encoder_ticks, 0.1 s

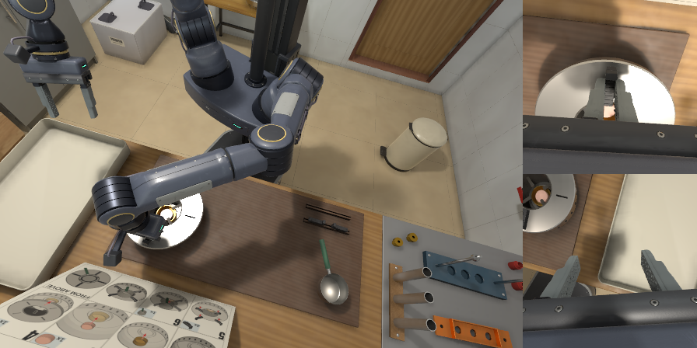R joints -48 30 -60 91 29 55 122, 540 -177 254, 33 26 -91, 61 -79 0, 75. L joints 8 74 58 47 107 -90 51, 648 109 93, 0 0 -100, 32 -95 0, 11. Torso joints 492. Base. Camera 687 372 759, -47 -16 -87, -53 84 13
1504,2387,1364,3081,2374,2674,3435,75,2138,2886,2702,2577,3270,1025,2626,11,492,0,0,2048

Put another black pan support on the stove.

1504,2387,1364,3081,2374,2674,3435,75,2142,2890,2700,2583,3268,1033,2629,0,492,0,0,2048
